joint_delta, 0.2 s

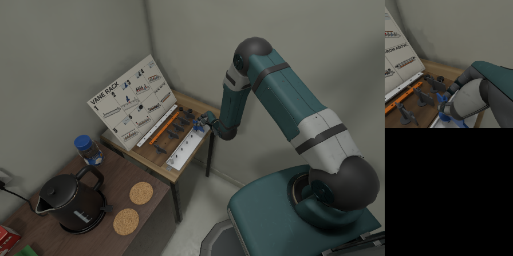R joints -7 69 111 -57 60, 608 107 83, 42 58 -70, 80 -59 0, 0, tips 15 36 124, 16 58 125, 6 44 64. Torso joints 822. Base. Camera -9 342 878, 59 -20 -79, -32 -95 0

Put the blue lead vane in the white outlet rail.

R501508491511488499t501507498i501493498m500500500 B500500500
